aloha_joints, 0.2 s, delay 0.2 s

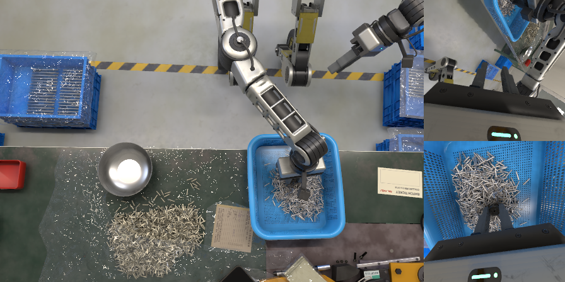R joints 93 -6 -92 33 -93 79 -150, 631 -4 34, 23 4 -97, 16 -99 0, 21. L joints 157 51 -137 133 124 -30 92, 366 78 187, 36 -61 -71, 35 -61 71, 31. Torso joints 225. Camera 725 -230 1022, -20 0 -98, -1 100 0
[2.744, 0.885, -2.391, 2.329, 2.164, -0.527, 1.607, 0.28, 1.618, -0.096, -1.612, 0.571, -1.625, 1.378, -2.623, 0.19, 0.225]

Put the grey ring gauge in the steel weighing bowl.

[2.745, 0.885, -2.391, 2.329, 2.164, -0.527, 1.608, 0.28, 1.627, -0.094, -1.610, 0.577, -1.622, 1.387, -2.621, 0.00, 0.225]
